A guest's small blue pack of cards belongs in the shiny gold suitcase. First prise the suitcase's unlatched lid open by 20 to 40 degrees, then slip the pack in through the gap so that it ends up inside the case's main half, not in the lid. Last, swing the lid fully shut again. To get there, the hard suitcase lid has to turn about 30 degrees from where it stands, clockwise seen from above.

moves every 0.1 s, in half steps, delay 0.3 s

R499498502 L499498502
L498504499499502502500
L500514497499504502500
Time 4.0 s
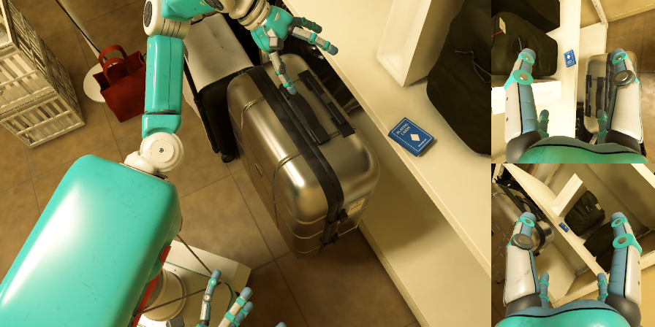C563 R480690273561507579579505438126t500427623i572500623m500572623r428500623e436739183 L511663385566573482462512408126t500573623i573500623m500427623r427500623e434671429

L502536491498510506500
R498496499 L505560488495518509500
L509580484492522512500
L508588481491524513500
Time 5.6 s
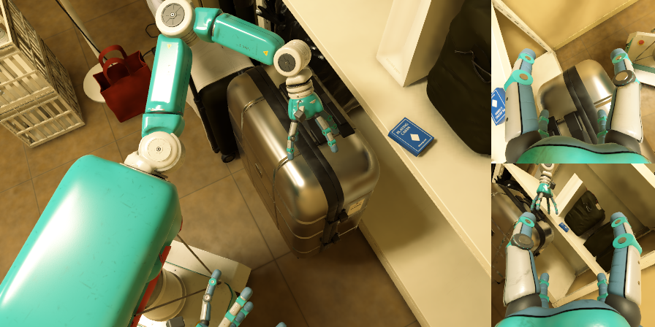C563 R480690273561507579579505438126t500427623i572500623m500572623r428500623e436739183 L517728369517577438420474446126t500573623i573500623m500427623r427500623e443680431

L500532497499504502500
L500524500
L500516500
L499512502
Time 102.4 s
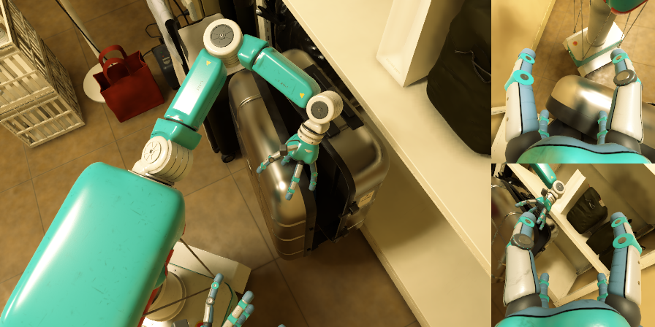C563 R480698273561507579579505438126t500427623i572500623m500572623r428500623e441756195 L503742355457577453410460517126t500573623i573500623m500427623r423500622e468690422

L541512516503500495500r490500493
L533510514500498496500r494500496
L525508512499498497500r497500498
L521508512r500500501
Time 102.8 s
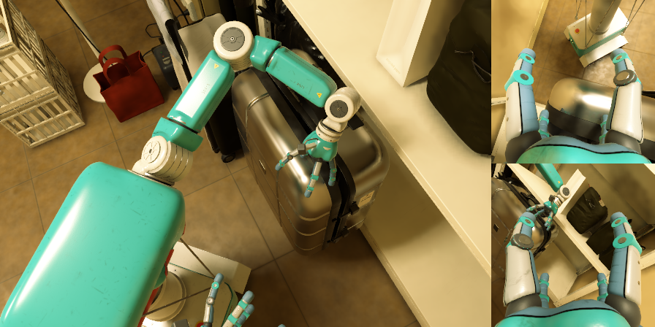C563 R480698273561507579579505438126t500427623i572500623m500572623r428500623e441756195 L514743358461582458408464516126t500573623i573500623m500427623r416500617e474687417

L516508508496500498500r502500502
L511506505r505500503
Lr507500503
Lr508500504
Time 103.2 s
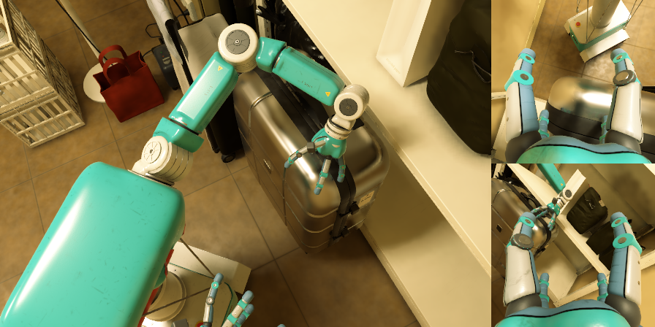C563 R479698273561507579579505438126t500427623i572500623m500572623r428500623e441756195 L519743360462583459408464514126t500573623i573500623m500427623r416500618e476687416

Lr509500505
Lr510500505
Lr511500505
L498504499r512500505
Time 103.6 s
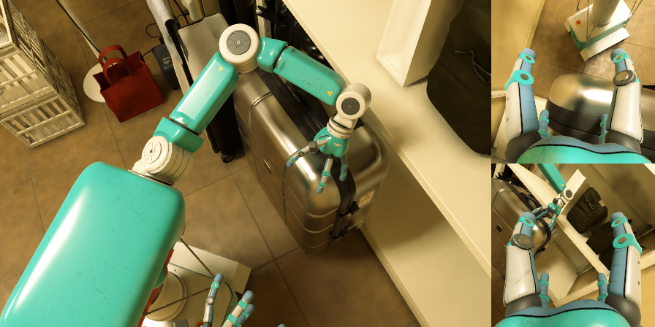C563 R480698273561507579579505438126t500427623i572500623m500572623r428500623e441756195 L519743361462583459407465514126t500573623i573500623m500427623r420500620e477687415

L499498497r513500505
L497484496494500499500r513500505
L494466495r511500504
L485446486r499500500
L475438474r495500498
L466438465r494500498
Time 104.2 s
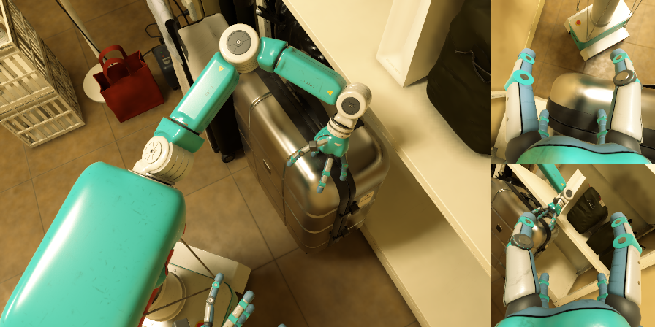C563 R480698273561507579579506438126t500427623i572500623m500572623r428500623e441756195 L519742360462583459407465515126t500572623i573500623m500427623r432500625e476687416

L462440459
L461442457
L463446457
L473458469
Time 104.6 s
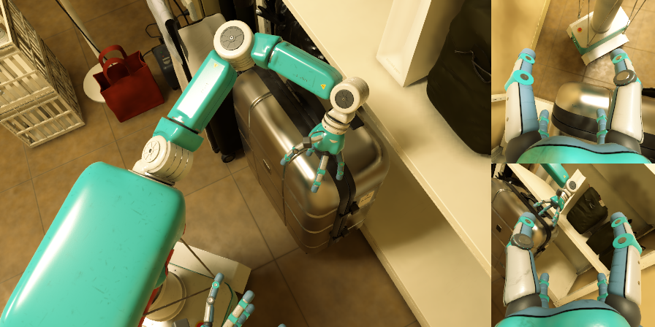C563 R480698273561507579579505438126t500427623i572500623m500572623r428500623e441756195 L514729354463582458407466515126t500572623i573500623m500427623r429500624e473685417

L483472480
L492486489
L495494496
hold
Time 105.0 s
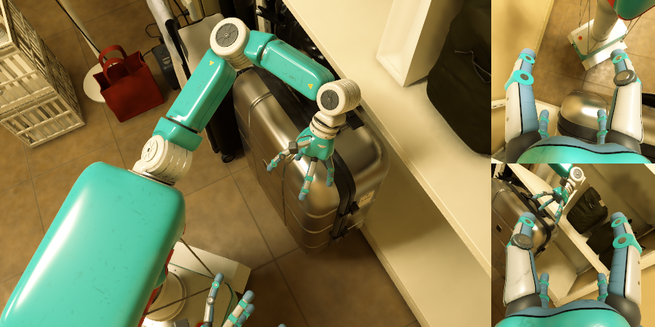C563 R480698273561507579579505438126t500427623i572500623m500572623r428500623e441756195 L507719347463582458407466515126t500572623i573500623m500427623r427500623e473683416

hold
hold
hold
hold
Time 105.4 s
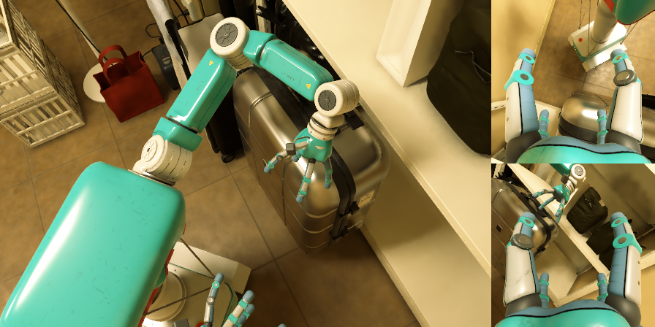C563 R480698273561507579579505438126t500427623i572500623m500572623r428500623e441756195 L507718345462582457407466515126t500572623i573500623m500427623r427500623e473683416

hold
hold
hold
hold
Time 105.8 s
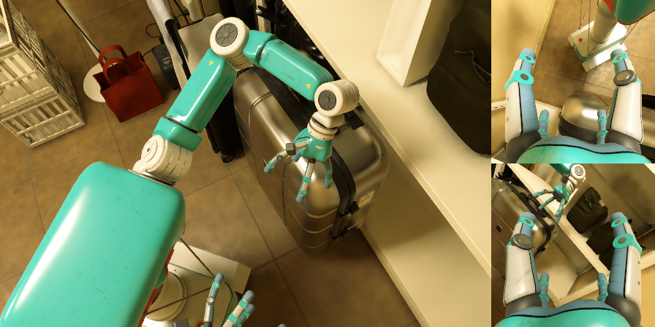C563 R480698273561507579579505438126t500427623i572500623m500572623r428500623e441756195 L507719345462582457407466515126t500572623i573500623m500427623r427500623e473683416

hold
hold
hold
hold
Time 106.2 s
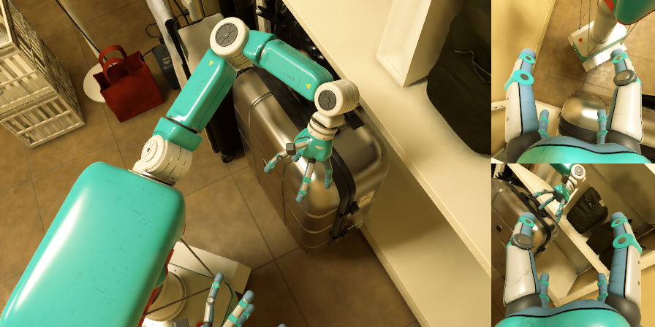C563 R480698273561507579579505438126t500427623i572500623m500572623r428500623e441756195 L507719346462582457407466515126t500572623i573500623m500427623r427500623e473683416

done
